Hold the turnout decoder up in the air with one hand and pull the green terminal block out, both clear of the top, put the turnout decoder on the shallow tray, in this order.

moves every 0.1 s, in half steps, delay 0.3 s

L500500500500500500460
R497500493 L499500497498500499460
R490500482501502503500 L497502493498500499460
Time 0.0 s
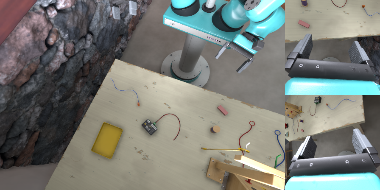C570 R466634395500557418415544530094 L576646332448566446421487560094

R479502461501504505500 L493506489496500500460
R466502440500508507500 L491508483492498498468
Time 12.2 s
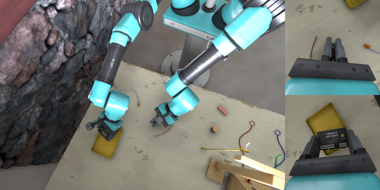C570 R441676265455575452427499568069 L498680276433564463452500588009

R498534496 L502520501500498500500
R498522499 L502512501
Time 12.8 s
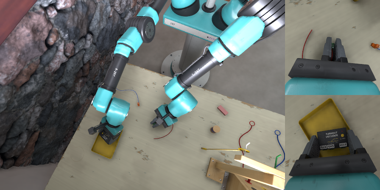C570 R439687262454574452428500569069 L498687276433564463452500588009

hold
R500502500500500500510 L500500500500500500527
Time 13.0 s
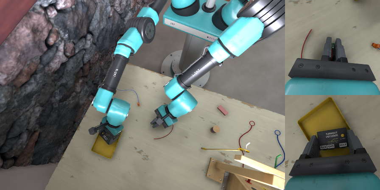C570 R439687262454574452428500569069 L498688276433564463452500587009

R500502500500500500508
hold
hold
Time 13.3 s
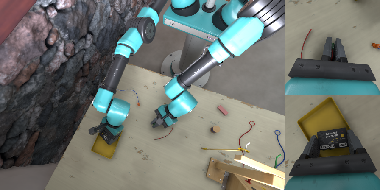C570 R439687262454574452428500569069 L498688276433564463452500587009

hold
hold
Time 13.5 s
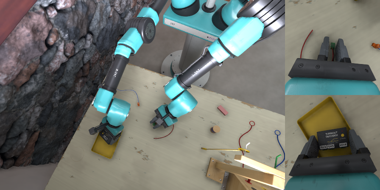C570 R439688262454574452428500569078 L498688276433564463452500587024

R500494500 L500494500
R500484500 L500486500
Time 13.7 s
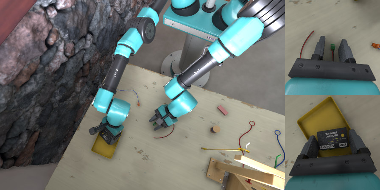C570 R439688262454574452428500569077 L498688276433564463452500587036

R502468501 L502468501
R504448505 L505446503
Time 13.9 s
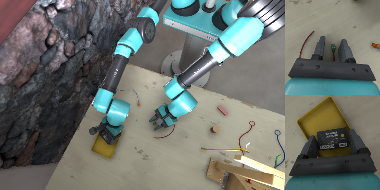C570 R439687262454574452428500569077 L498688276433564463452500587036

R509436508 L510436506500502500500
R512438512503500499500 L517440510
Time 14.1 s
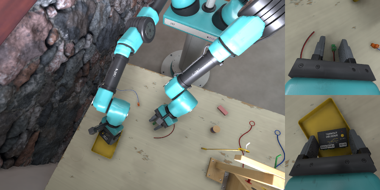C570 R439686262454574452428500569077 L498686276433564463452500587036

R512452512 L515452509
R508466510 L512466507
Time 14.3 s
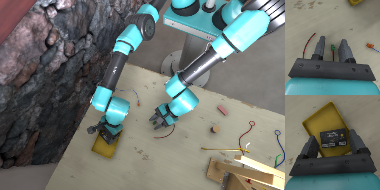C570 R439681262454574452428500569077 L498681277433564463451500587036

R505484508 L507482504
hold
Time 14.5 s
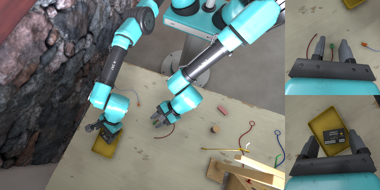C570 R441674264454575452428500569077 L500674278433564463452500588036

R500498500
hold
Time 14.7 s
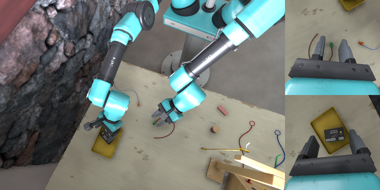C570 R442669265454575452428500569077 L502670278433564463452500588036

R500500500
hold
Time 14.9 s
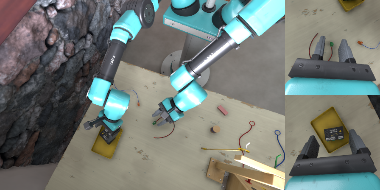C570 R442669265454575453428499569077 L502669279433564464452500588036

hold
hold
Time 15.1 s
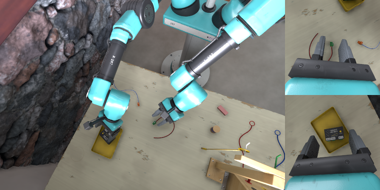C570 R442669265454575453428500569077 L502669279433564464452500588036

hold
hold
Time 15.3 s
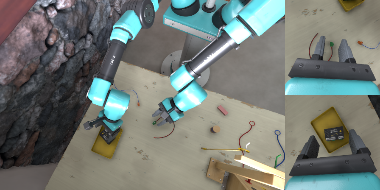C570 R442669265454575453428499569077 L502669279433564464452500588036

hold
hold
